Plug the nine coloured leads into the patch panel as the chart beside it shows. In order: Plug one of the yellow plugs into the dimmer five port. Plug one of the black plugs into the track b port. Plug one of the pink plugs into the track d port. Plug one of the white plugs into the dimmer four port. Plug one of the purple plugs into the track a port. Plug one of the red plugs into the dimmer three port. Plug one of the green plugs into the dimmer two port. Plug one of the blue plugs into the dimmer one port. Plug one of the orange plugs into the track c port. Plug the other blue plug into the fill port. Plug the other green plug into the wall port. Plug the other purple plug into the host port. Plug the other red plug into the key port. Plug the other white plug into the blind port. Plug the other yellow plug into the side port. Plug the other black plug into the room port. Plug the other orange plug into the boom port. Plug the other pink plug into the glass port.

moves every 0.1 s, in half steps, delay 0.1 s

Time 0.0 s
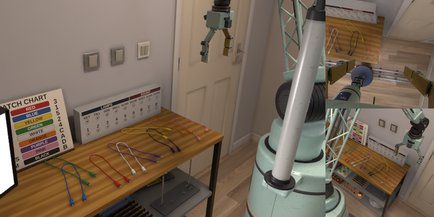C525 R568610638500600500570500571176e595452550

hold
R500504500
R500512500e500512500
R500524500e501524498
R500534500e501536498
R500544500e500542500
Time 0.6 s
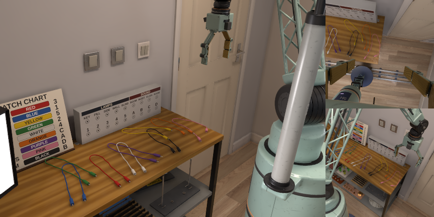C525 R568615638500600500570500571176e595457550

R500554500e499546504
R500552500e499546504
R500544500e500544500
R500544500e500544500
R500546500e500544500
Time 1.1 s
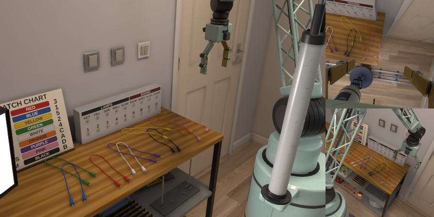C525 R568628638500600500570500571176e595469551

R500546500e500544500
R500540500e501542498
R500540500e501542498
R500542500e500542500
R500544500e500542500
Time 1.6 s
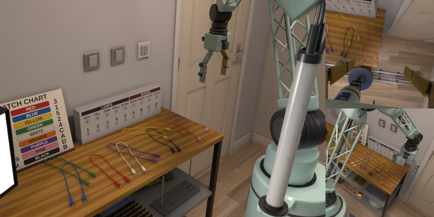C525 R568639638500600500570500571176e595480551

R500542500e500542500
R500540500e501542498
R500540500e501542498
R500542500e500542500
R500542500e500542500
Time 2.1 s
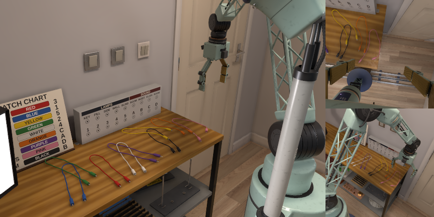C525 R568650638500600500570500571176e595491551

R500540500e501542498
R500532500e502540494
R500522500e502530494
Re501514496
hold
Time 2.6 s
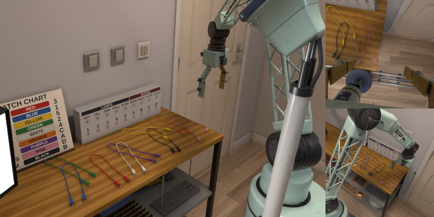C525 R568657638500600500570500571176e595500550

hold
hold
hold
R479510494500512500460
R460518490502526501460
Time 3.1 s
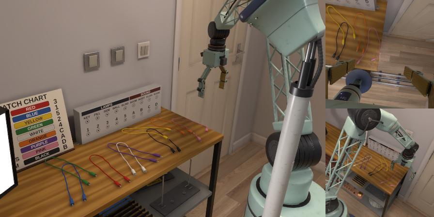C525 R565658638500600500574500567175e595500550

R450524487502546501460
R453520486502564501460
R453520489503572502460
R456518489503572502460
R458516488503572502460
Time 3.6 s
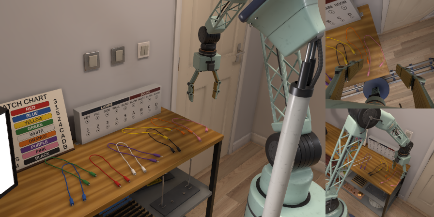C525 R553664634501600503599499514106e588501551

R460516490503570502460
R460516490503568502460
R460518490504568501460
R460518490503568500460
R461518488503568500470
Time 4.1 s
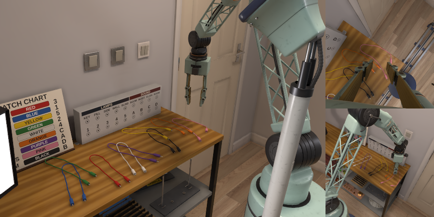C525 R542668632504600505588499452034e581503551

R462518491503568500500
R460516490503570500500
R460516490503570500500
R460518490501570498500
R460518490501570498500
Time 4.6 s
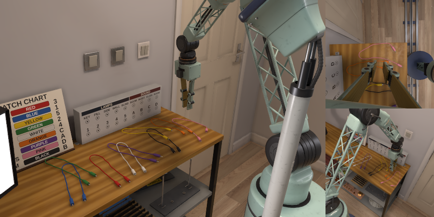C525 R532673629509600503541500409025e572507554

R458518488501572498500
R457518487501576498500
R456520489500578500500
R454520488500576500500
R453520486498572499500
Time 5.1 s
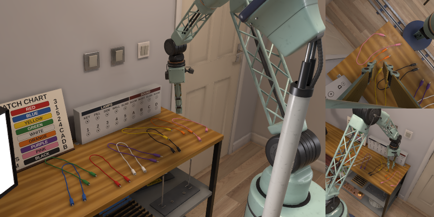C525 R522677626511599498480500402025e562512558

R453520486498558499500
R458520488500536500500
R470512493500516500500
R487506498499506502500
hold
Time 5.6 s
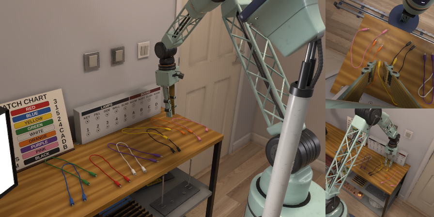C525 R512681624512599494451500413025e556517560

hold
hold
hold
hold
hold
R495520504
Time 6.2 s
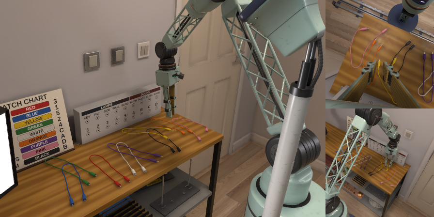C525 R513681624511599494451500413025e556517561

R489544504
R487570507500502500500
R488576506
R491574506
R496562502
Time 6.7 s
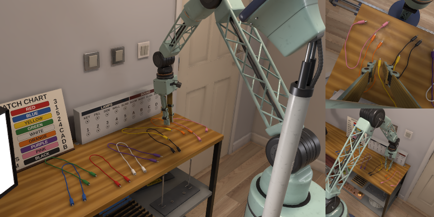C525 R510699625511599493450499413025e549526569

R499542502
R500530500
R500514500
hold
hold
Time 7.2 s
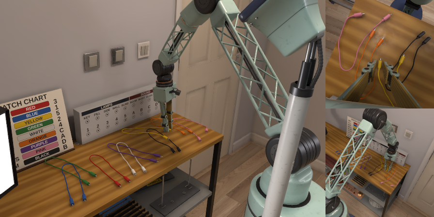C525 R510704625511599494450500413025e547529572

R500502500500500500475
hold
hold
hold
hold
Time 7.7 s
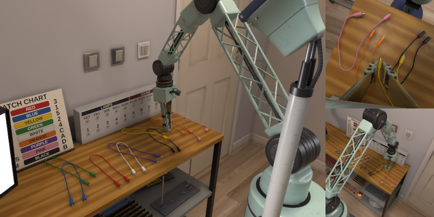C525 R510704625511599494450500413012e547529572

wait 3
R500476500
R497452498500492500500
R489434492500460500500
R477438487500428500500
R466450479501410498500
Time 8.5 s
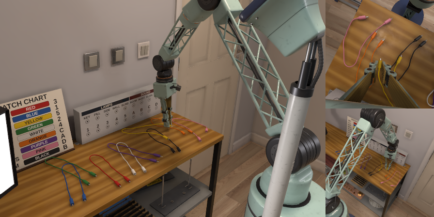C525 R508694624511599496468500405012e549522564

R459466474501406498500
R453482472501406498500
R452490471498406499500
R452496471497406500500
R452498471499406502500
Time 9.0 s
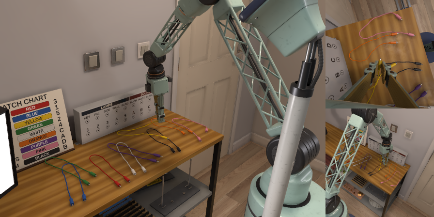C525 R496688617511599507559499419012e545518553

R451498472500408503500
R451498475499412502500
R453500479497416500500
R454502485499418502500
R454504490498422503500
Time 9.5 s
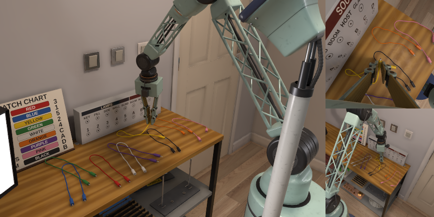C525 R484687611504599512598499479012e541517547

R454504498498424503500
R455506503499426502500
R456508509500428503500
R456510514500430503500
R456514522499434502500
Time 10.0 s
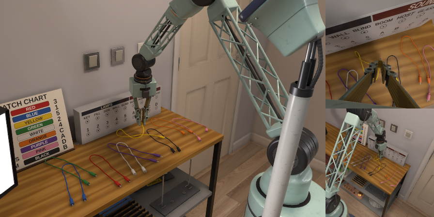C525 R471689612494599511586499551012e538520550

R449520537499452502500
R444522548500472503500
R452520544
R470512530
R486504515
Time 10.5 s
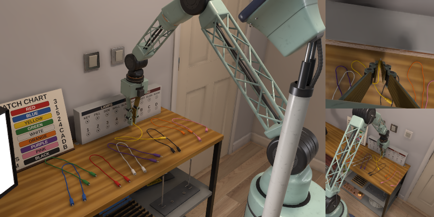C525 R459693621493599507571500571012e531530558

R496502505503500502500
hold
hold
hold
hold
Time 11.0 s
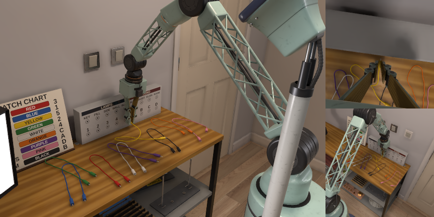C525 R458694622491599509571500571012e531530558

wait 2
R498500503
R494500505
R491500508
R491500508
R491500508
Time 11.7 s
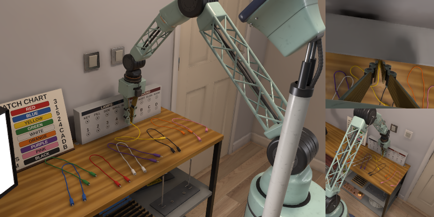C525 R457694624492599508571500571012e530531558

R492500507
R494500508
R493500510
R490500510
R488500509
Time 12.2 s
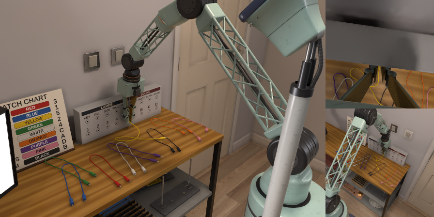C525 R456694625492599508571500571012e529533559

R487500510
R487500510
R491500508
hold
hold
R487500510
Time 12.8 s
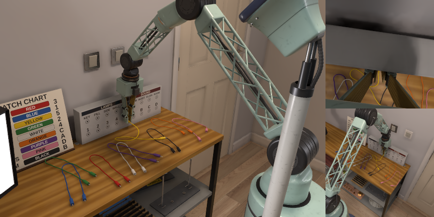C525 R455694626492599508571500571012e528533560

R486500512
hold
hold
hold
R495500504
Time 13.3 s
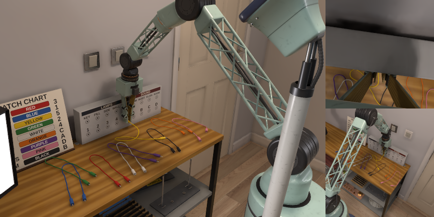C525 R454694626493599507571500571012e528534560

R500500500
R501500498
hold
hold
R500500500500500500510
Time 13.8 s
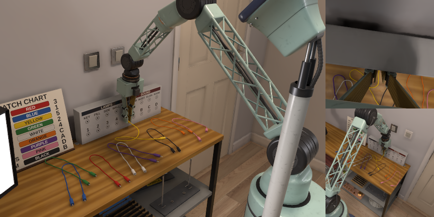C525 R455694626492599508571500571012e529533560

R501500498500500500506
hold
R500500500
hold
hold
R502488497
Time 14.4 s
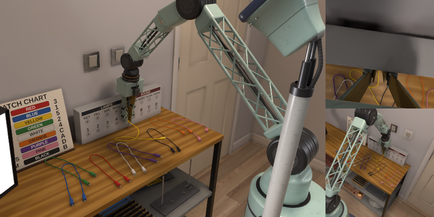C525 R455694626492599508571500571018e529533560

R506468495
R523448477500496500500
R549440452500492500500
R563448437500476500500
R562468442500454500500
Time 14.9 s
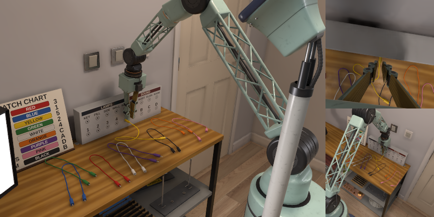C525 R463682618490599509565500576018e538521551

R555488451497438498500
R553494457497432498500
R549496462497430498500
R548498464497432498500
R547500465497432498500
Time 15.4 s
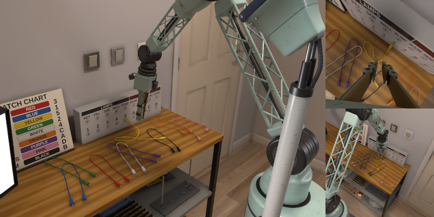C525 R476680607487599503516499599018e549513547

R549500465497430498500
R551500466498428496500
R552500464500428497500
R552502462498426499500
R555502461498422499500
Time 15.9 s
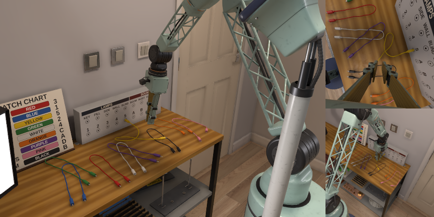C525 R490680596489599495447499585018e555509545

R557500461498420496500
R559502459498418496500
R562502459498416496500
R563502457498414499500
R564500456498410499500
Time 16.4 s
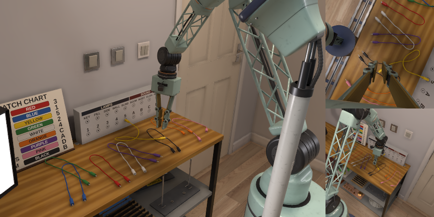C525 R506681586496599489403499525018e561505541

R564502456500414497500
R564502456498426496500
R559502459498444496500
R546502470500468497500
R530500480500488497500
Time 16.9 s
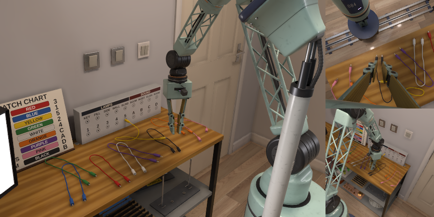C525 R521681576502599489405499469018e566500535

R514498491
R502500497
hold
hold
hold
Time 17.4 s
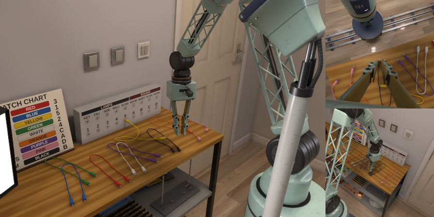C525 R523681574504599489406500467018e567500534

R499522504
R497546510
R495570514500502500500
R496576512500504500500
R496574509
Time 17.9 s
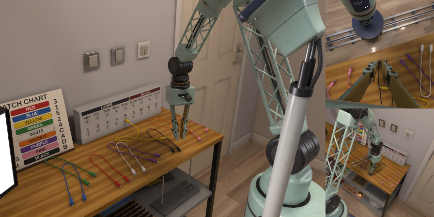C525 R523694576504599488405500468018e559507544

R498562506
R500544500
R500530500
R500514500
hold
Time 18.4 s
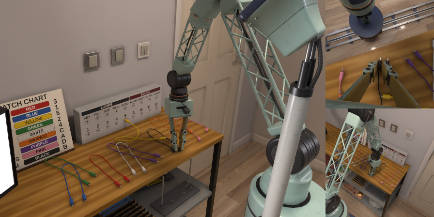C525 R522704577504599488405500468018e552513551

R500504500500500500491
R500504500500500500491
R500504500500500500491
R500504500500500500492
R500502500500500500494
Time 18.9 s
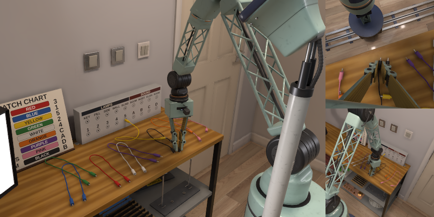C525 R522704577504599488405500468012e552513551

R500502500500500500494
R500502500500500500494
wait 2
R500480500500502500500
R499456504500508500500
R491430518500532500500
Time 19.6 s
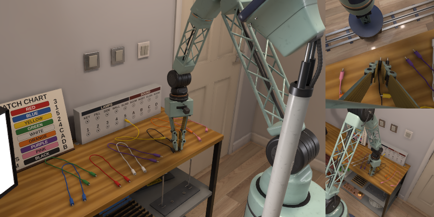C525 R522700577503599489404500471012e555510548

R481426538500560500500
R472442554498580499500
R466470565497588500500
R463488572500592500500
R464494573502592501500
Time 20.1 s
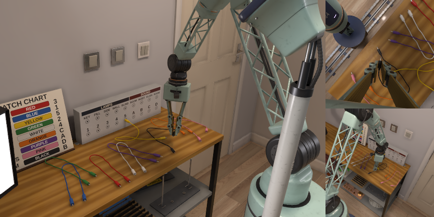C525 R514688593495599488411501546012e562508548

R464498571503590502500
R465500569503588502500
R466498565503584502500
R468498561503580500500
R468500559503576500500
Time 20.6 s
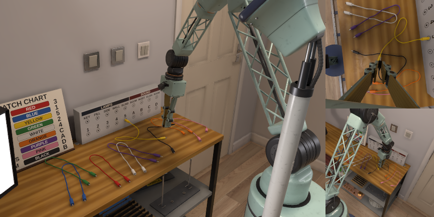C525 R505687610489599495469502595012e561511555

R466502557503574500500
R468502556504572501500
R467504553504570501500
R467506550503568502500
R465508549502568501500
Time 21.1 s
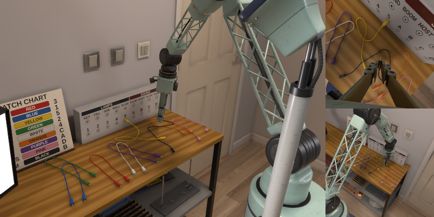C525 R498688623489599502527501596012e556516559

R460510552503568500500
R455514556503566500500
R451516558504552501500
R445520559503530502500
R450522550503512502500
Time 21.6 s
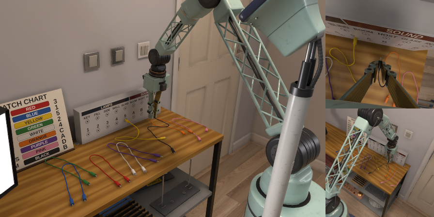C525 R486691637492599507570500572012e547525566

R461518538
R479510521
R491502508
hold
hold
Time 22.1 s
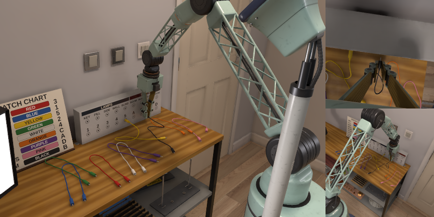C525 R480694643491599509571500571012e543530569

hold
hold
R499500502
R495500506
R492500507
R491502508
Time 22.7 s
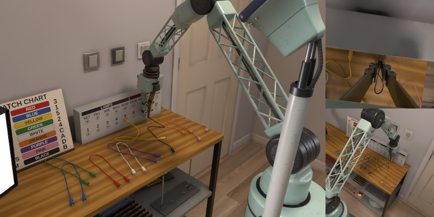C525 R479694643491599509571500571012e543530570

R491500508
R493500510
R491498508
R491500508
R491500508
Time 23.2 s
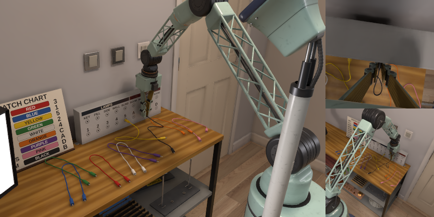C525 R477694646492599508571500571012e541532571

R490500510
R489500512
R486500512
R486500512
R486500512
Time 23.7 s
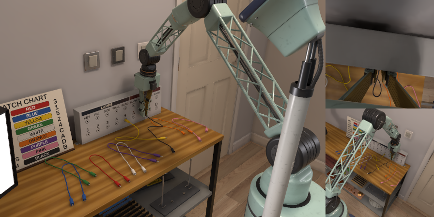C525 R476694647493599508571500571012e540534572

hold
R488500513
hold
hold
R495500504
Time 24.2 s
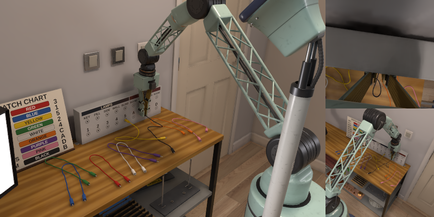C525 R475694648493599507571500571012e540534573

R500500500
R501500498
hold
hold
R501500498500500500513
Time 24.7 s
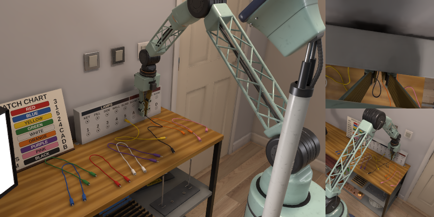C525 R475694648492599509571500571012e541533572

hold
hold
hold
hold
hold
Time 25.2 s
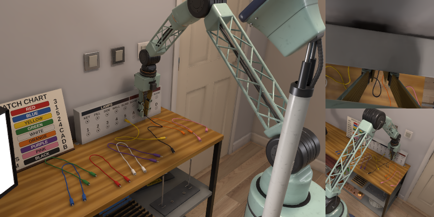C525 R476694647491599509571500571025e541533572

R501488498
R505468496
R521450479500498500500
R545442454500494500500
R563448440500480500500
R566466443498458499500
